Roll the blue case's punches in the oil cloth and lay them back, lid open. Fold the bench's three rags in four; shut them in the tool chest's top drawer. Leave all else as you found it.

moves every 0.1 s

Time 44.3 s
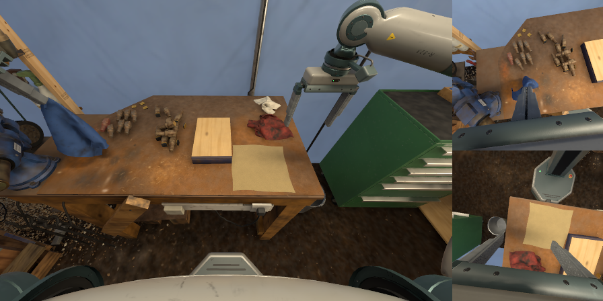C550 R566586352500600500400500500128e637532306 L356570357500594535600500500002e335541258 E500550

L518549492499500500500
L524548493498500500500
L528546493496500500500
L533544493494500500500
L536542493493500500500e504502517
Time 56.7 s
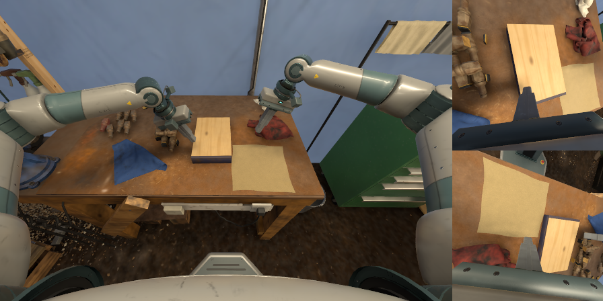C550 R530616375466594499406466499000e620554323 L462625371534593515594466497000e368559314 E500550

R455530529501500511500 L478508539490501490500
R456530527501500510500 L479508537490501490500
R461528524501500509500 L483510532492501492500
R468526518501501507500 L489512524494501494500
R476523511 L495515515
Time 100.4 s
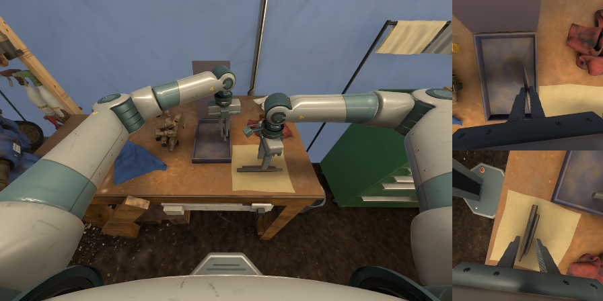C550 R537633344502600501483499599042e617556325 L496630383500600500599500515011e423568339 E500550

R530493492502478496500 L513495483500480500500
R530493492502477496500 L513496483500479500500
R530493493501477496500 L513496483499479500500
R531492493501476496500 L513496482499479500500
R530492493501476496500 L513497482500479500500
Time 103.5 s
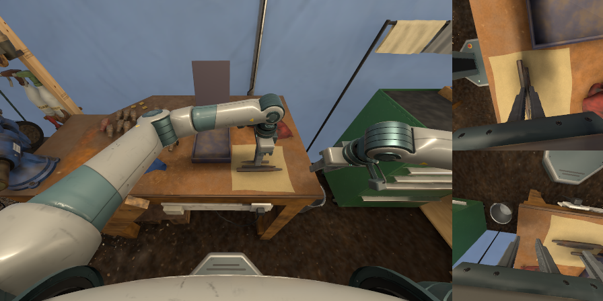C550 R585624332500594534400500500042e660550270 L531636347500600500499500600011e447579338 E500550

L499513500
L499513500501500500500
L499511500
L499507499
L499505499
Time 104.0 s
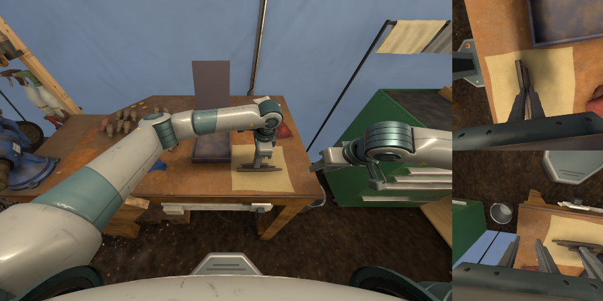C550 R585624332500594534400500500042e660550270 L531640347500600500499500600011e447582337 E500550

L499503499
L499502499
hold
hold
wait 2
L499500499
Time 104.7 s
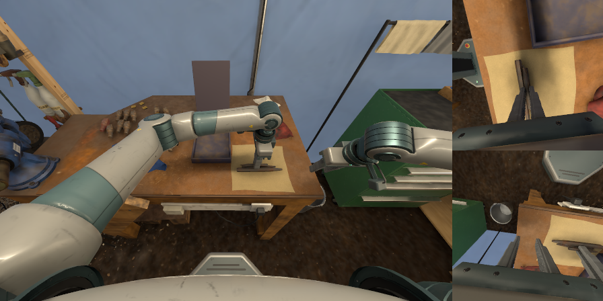C550 R585624332500594534400500500042e660550270 L531642347500600500499500600011e447582337 E500550

L499500499500499500500
hold
hold
hold
L499499498500500500517
hold
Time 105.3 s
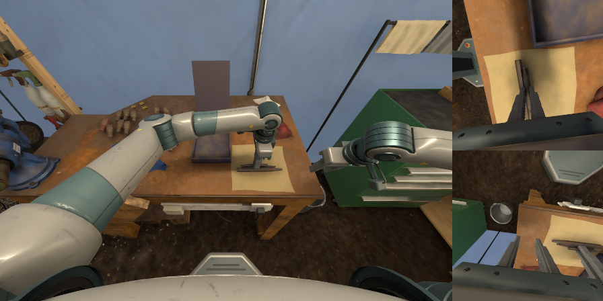C550 R585624332500594534400500500042e660550270 L531642347500600500498500600019e447582337 E500550

hold
hold
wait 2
R499499499499503501486 L499497499
R498500498498507503500 L499495499
R497501498496513505500 L498491499
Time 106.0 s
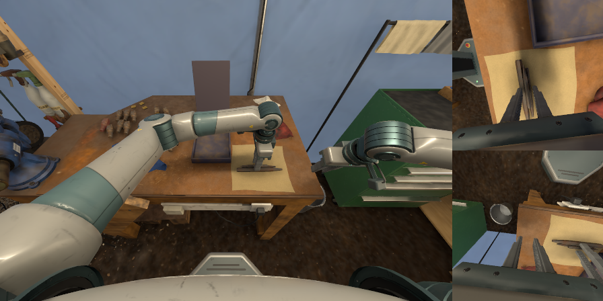C550 R585624332500594534400499503028e660550270 L531642347500600500498500600028e447582337 E500550

R496502498494518507500 L498488499
R496503498493521508500e497497509 L498486499e501496501
R495503498493522508500 L498485499e502493502
R495502497493522508500 L498485499e502493502
R494503497493522508500 L497485498500501501500
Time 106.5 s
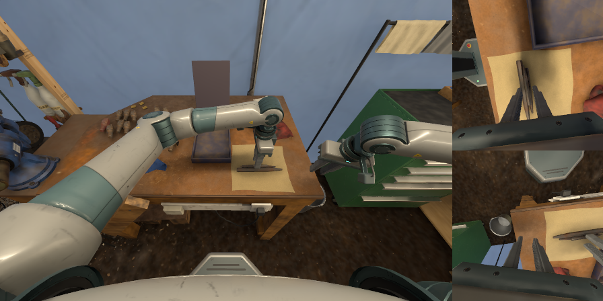C550 R584626331498596527404491526028e658549273 L531638347500600500498500600028e447580337 E500550

R493503496494523508500 L495487497500501500500
R491504496494523508500 L493489494e493487504
R489505495494523507500 L489493490500500498500e485487504
R486506494494523506500 L486497487500500497500e481488504
R484506493493524505500 L483499485e478498501
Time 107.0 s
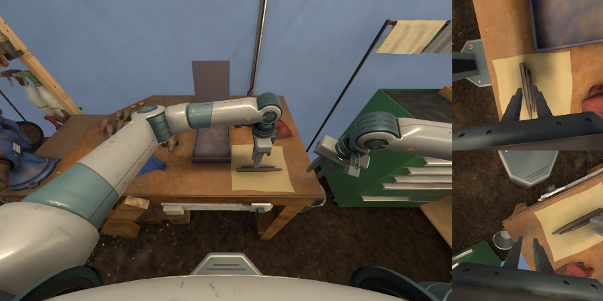C550 R581628330495598518419485557028e657550276 L528634345501600500499500600028e443576339 E500550

R483507493493524504500 L482501484499501497500e477503500
R484507493493524504500 L482501484499501497500
R484507493493524504500 L482502484499501497500
R484507493494524504500 L483501484500500497500
R483507493494523504500 L483501483500500497500
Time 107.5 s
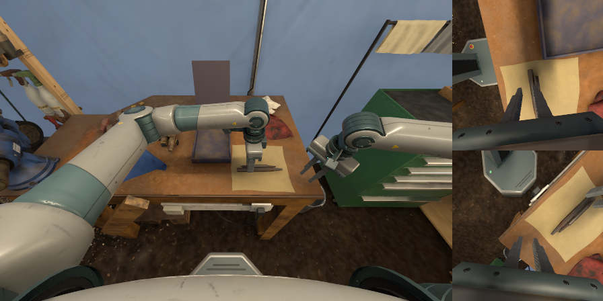C550 R575631328494599511442488581028e654551283 L522634339505600500500500600028e434577338 E500550

R482507493494523504500 L482501483500500497500
R482507493493523504500 L482501483500500497500
R482507493493524505500e493502513 L481501484500500497500
R483507494493524505500e494503511 L482501484499501496500
R483507493494524505500 L482501484
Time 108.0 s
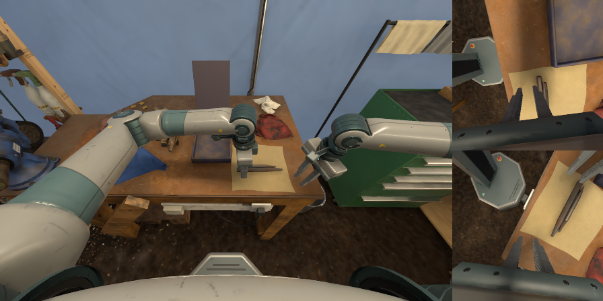C550 R569634325491599505468492594028e651553288 L516635334509600500500500600028e425580337 E500550

R483507494494523504500 L483502483500501497500
R484508494494521503500 L484504484500500497500
R486510495495517503500 L487507486
R489513496497512502500 L490512489
R492515497 L494515490
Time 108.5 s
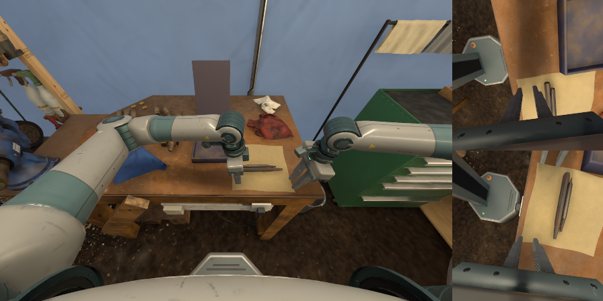C550 R564637324487599500496499600028e649556292 L510636328513599500500500600028e418583334 E500550

R495518498 L496519492
R496518498 L498520493
R497516499 L498519494
R497512499 L499514495
R498507499 L499509496
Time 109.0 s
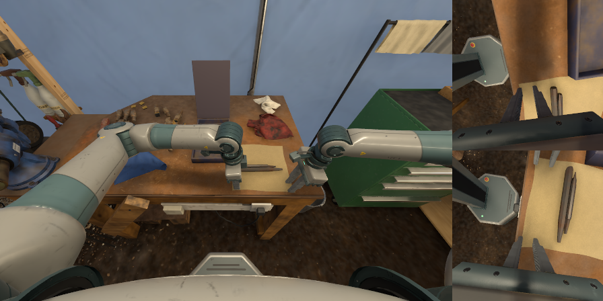C550 R562644323486599500500500600028e648559293 L509644326513599500500500600028e417588333 E500550

R498503499500500500500
hold
hold
R499499499
hold
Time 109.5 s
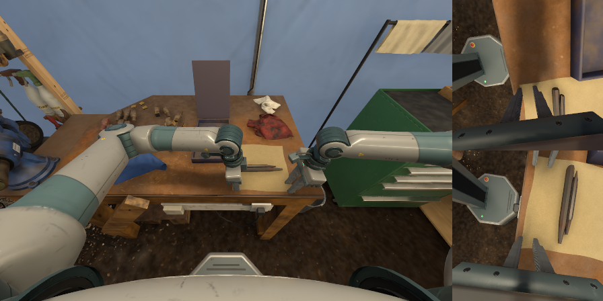C550 R562645323486599500500500600028e648560293 L509645325513599500500500600028e417589332 E500550

hold
R499500499 L499500499
R499501499 L499501499
R499502499 L500502499
R498503499 L500502499
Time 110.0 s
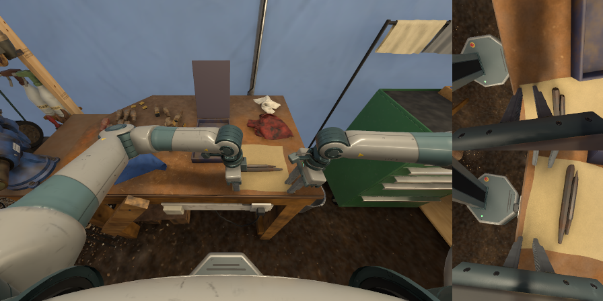C550 R562646323486599500500500600028e648560293 L509646325513599500500500600028e417589332 E500550

R498503499 L500502499
L499503499
hold
R499502499 L499502499
hold
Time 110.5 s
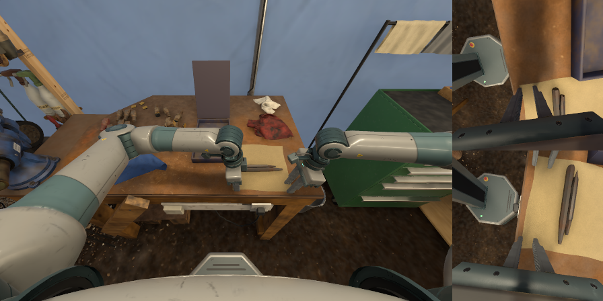C550 R562646324487599500500500600028e648560294 L510646326513599500500500600028e417589333 E500550

R499501499
hold
hold
R499501499500500500490 L499502500500500499490
R499502501500500500490 L499501501500500499490
R499501502500500500490 L499501502500500499490
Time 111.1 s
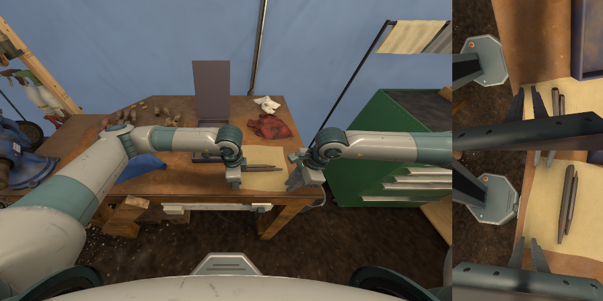C550 R562646324487599500500500600011e648560294 L510646326514599500500500600017e417589332 E500550

R499501502500500500491 L499502503500500500491
R500501502500500500495 L499502503500500500495
R500502503 L499502503500500500495
R500502503499500500495 L498502503
R500501503 L498502503
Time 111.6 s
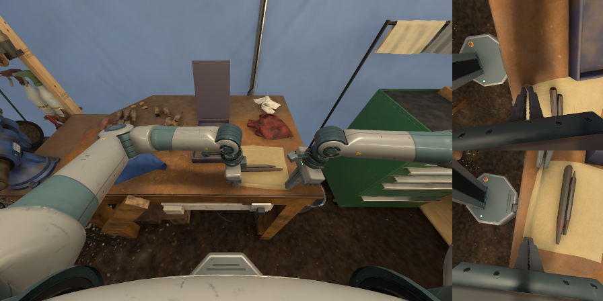C550 R561646325486599500500500600002e647560295 L510646327514599500500500600007e416589333 E500550

R500502504 L498502504
R500502504500501500500 L498502504
hold
L499502502
R501501500
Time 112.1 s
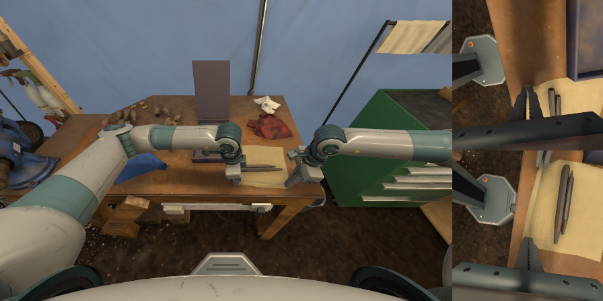C550 R561646326486599500500500600002e647560295 L510646328514599500500500600007e416589333 E500550

hold
hold
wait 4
R500498500499500500500 L498500500498500500500
R500494501497500500500 L498496501496500500500
R500489503494500500500 L498492503494500500500
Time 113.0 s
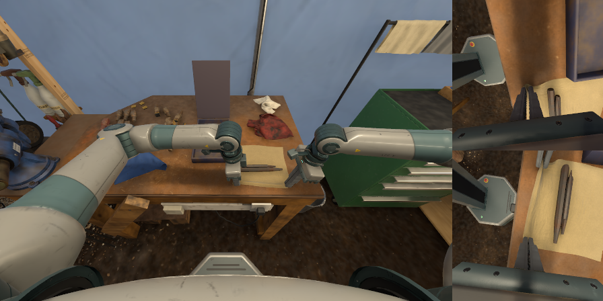C550 R562646327486599499500501600002e647560295 L510646328514599498500502600007e416588332 E500550

R499484505492500499500 L499487504492500500500
R499481507490500499500 L499484506491500501500
R499481508490499499500 L499483507490500501500
R499481510490500500500 L499483509490500500500
R499483512490500500500 L499484510490500500500
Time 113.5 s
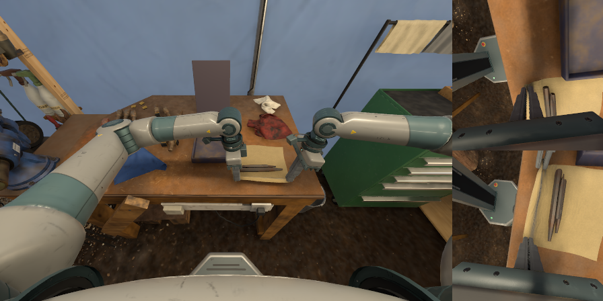C550 R562639329486598487500513599002e644557299 L510640331513598487500513599007e417585333 E500550

R499485513490500500500 L499486511489500500500
R499486514489500499500 L499488512489500500500
R499488515488500499500 L499490514488500500500
R499490516488500500500 L500492515488500500500
R499492517488500500500e479499523 L500493515488500500500
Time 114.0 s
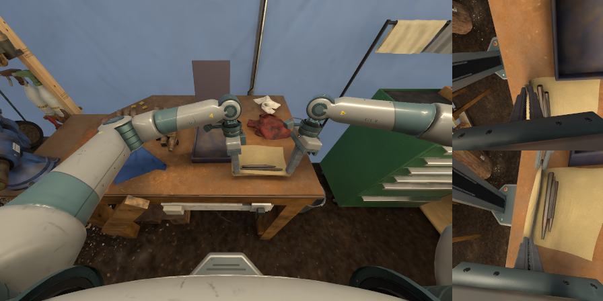C550 R561634336486595471500529596002e639556305 L510636337513595470500530595007e419583334 E500550

R499493517488500500500e478500523 L500493515488500500500
R499495517487500500500e477499524 L500495514488500500500
R499498516487500500500e476503524 L499498514487500500500
R499501517487500500500e474507524 L499501514487500500500
R499502517488500499500 L499501515487500500500
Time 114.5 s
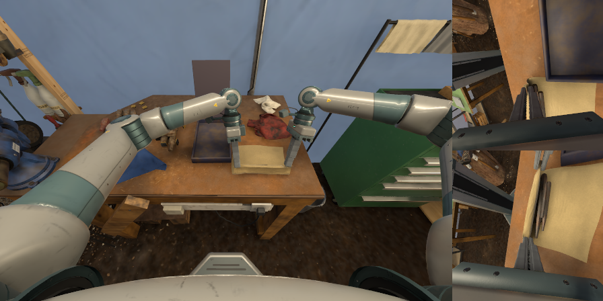C550 R561633342486589456500544590002e631556313 L510635342513589456500545589007e424583335 E500550

R500504517488500499500 L499503515488500500500
R499506515488499499500 L499505513488500500500
R499508515487499500500 L500506512488500500500e525498503
R499509513487500500500 L499507511487500500500e526494504
R499512512487500500500 L500508510487500500500e530494504
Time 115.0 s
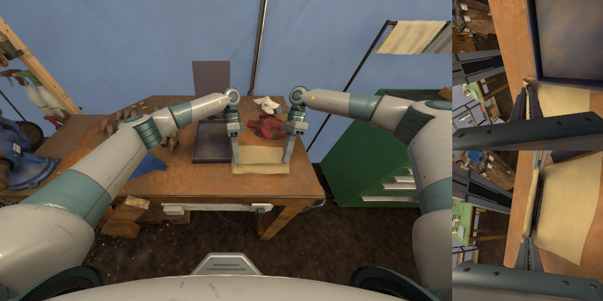C550 R562637349486579440500561580002e621561321 L510638348513579440500561579007e432583336 E500550

R499512510487500500500 L499509509487500500500e532494503
R499512507489500499500 L500508508489500500500e532495501
R499509505491500499500 L499507506492500500500e527495501
R499505503 L499504503495500500500
hold
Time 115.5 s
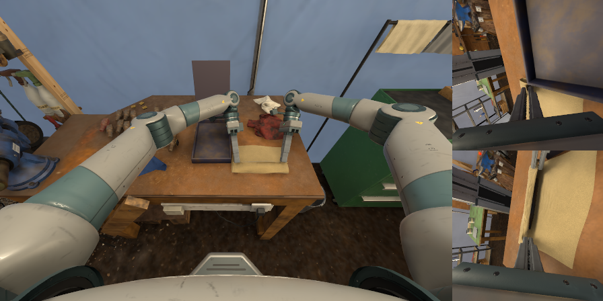C550 R561641352486570430500570571002e611567327 L510641351514570430500571571007e442581337 E500550

R499500499
hold
hold
hold
R499499499500500500520
hold
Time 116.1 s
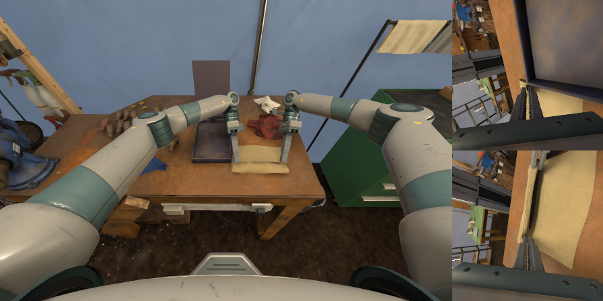C550 R561641352486570430501570571004e610567327 L510641351513570430500571570007e443581337 E500550

hold
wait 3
R500497501
R500495505
R501491509
R501488513
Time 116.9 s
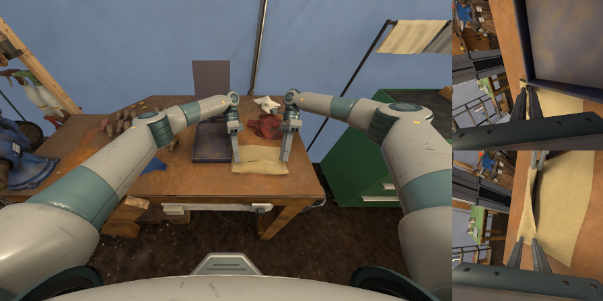C550 R562640353486570430500571571022e609567328 L510641351513570430500571570007e443581337 E500550

R502486515
R502486515e481491512
R501487513e482490511
R501489510e483490511
R500493506e487492507
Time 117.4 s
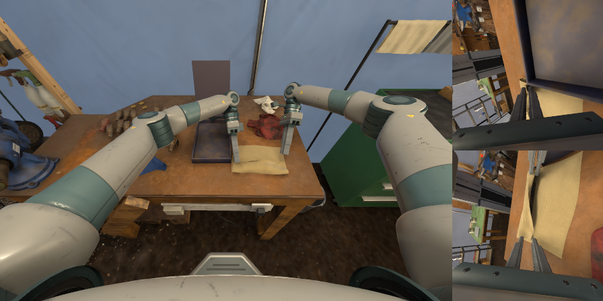C550 R563635359486570430500571571022e604563331 L510641351513570430500571570007e443581337 E500550

Re490497506
hold
hold
R499498499
hold
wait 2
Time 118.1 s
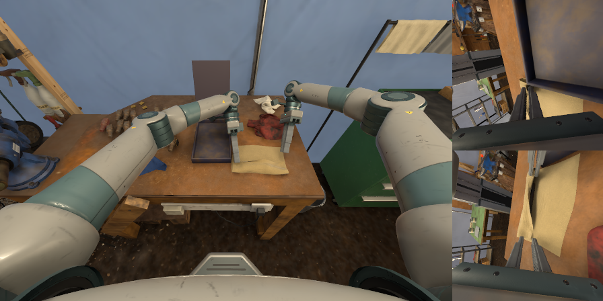C550 R563634360486570430500570571022e603561331 L510641351513570430500571570007e443581337 E500550

hold
hold
hold
L498499499500500500517
hold
hold
L499499498
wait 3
L499497501
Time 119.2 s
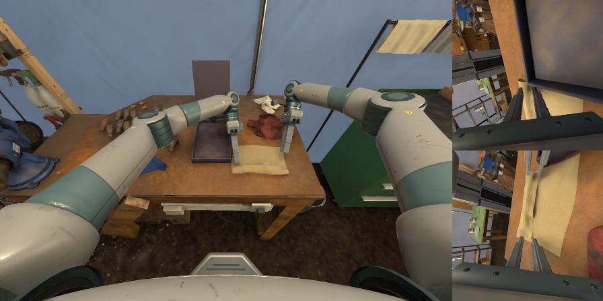C550 R563634360486570430500570571022e603561331 L510641351513570430500571570024e443581337 E500550

L499494504
L500490508
L501487511
L501485513
L501484513
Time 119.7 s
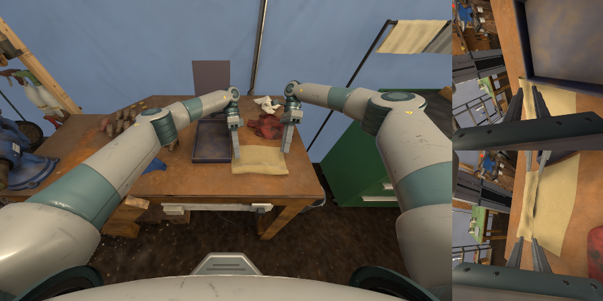C550 R563634360486570430500570571022e603561331 L511637355513570429500571570024e446578337 E500550

L500486511
L500488509
hold
L499495502
hold
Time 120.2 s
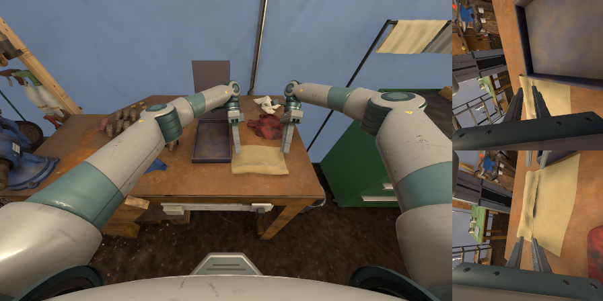C550 R563634360486570430500570571022e603561331 L511634358513570429500571570024e451575338 E500550

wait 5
L499499497
hold
hold
hold
R499499500503500500510 L498500500504499500508
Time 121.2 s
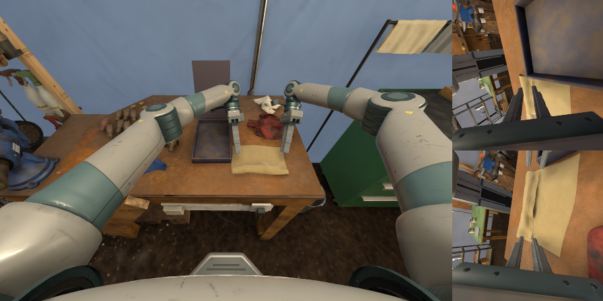C550 R563634360486570430500570571022e603561331 L511634358513570430500571570024e451575338 E500550

R498500502507500500500 L498501503508499500500
R498501505513500500500 L498502507513500500500
R498502508517500500500 L499502511517500500500
R499502510520500500500 L499503514520500500500
R499502511522500500500 L500503515522500499500
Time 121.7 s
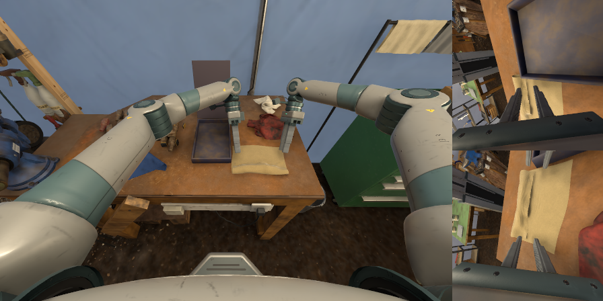C550 R562636363486582444500556583032e610558328 L511635362513582444500556583032e443572339 E500550

R499502511522500500500 L499503516523500499500
R498502512523500500500 L499503516523500499500
R498501512522500500500 L499502516523499499500
R498501512522500500500 L499502517522499499500
R498502512521500500500 L499503516521500499500
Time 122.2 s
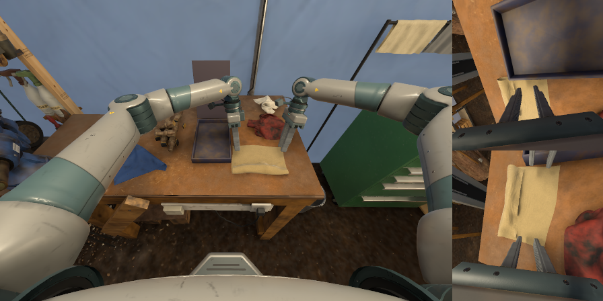C550 R562637367487594468500533595032e620553322 L511636368514594468500532595032e432568340 E500550

R498503511521500500500 L500505515520500499500
R499508510518500500500 L499509513518500500500
R499512508516500501500 L500513510516500500500
R499516507513500501500 L499516508513500500500
R498518505511500501500e506505495 L499519506511500500500
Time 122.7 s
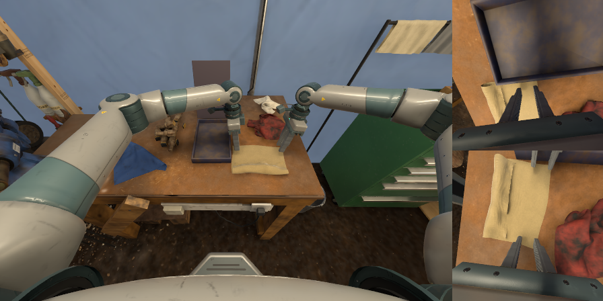C550 R562641372486599492500508600032e627553317 L511641374513599493500507600032e427568339 E500550

R498517504509500500500e503506497 L499517505509500499500
R498513503507500500500 L499514503507500499500
R499508502505500500500 L499508502505500499500
hold
hold
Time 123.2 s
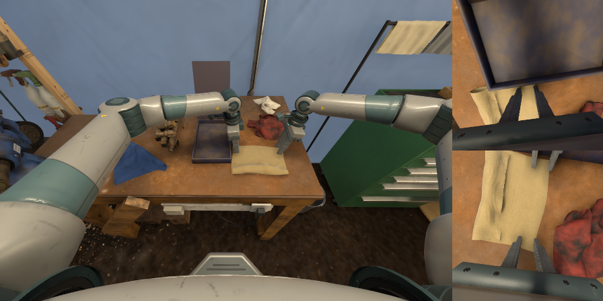C550 R562646373486599500500500600032e629555315 L511646375514599500500500600032e425570339 E500550

hold
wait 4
L499499500
hold
hold
hold
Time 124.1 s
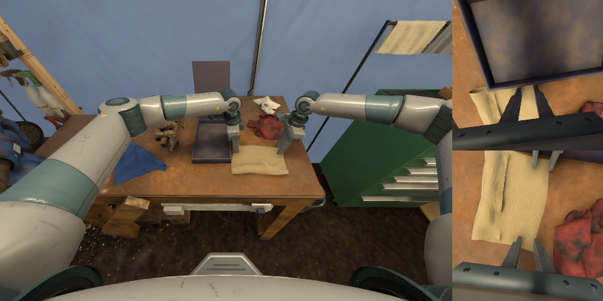C550 R562646373486599500500500600032e629555315 L511646375514599500500500600032e425570339 E500550

hold
hold
R499500499 L499500499
R499502499 L499501499
R498503499
R498503498 L499501499
hold
L500502499
hold
R499503499
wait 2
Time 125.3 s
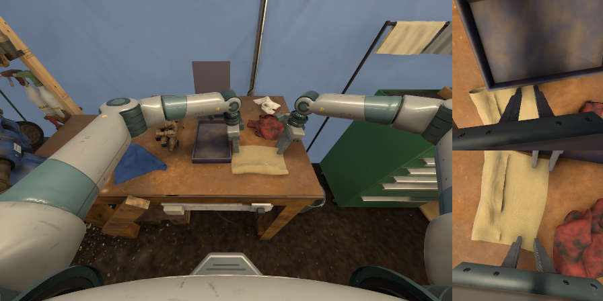C550 R562647374486599500500500600032e629555316 L511647376514599500500500600032e425571339 E500550

R499503498500500500490 L499502499500500500490
R499503497500500500490 L499502498500500500490
R499502496500500500490 L499501496500500500490
R499502495500500500490 L499502495500500500490
R499502494500500500493 L499502494500500500490
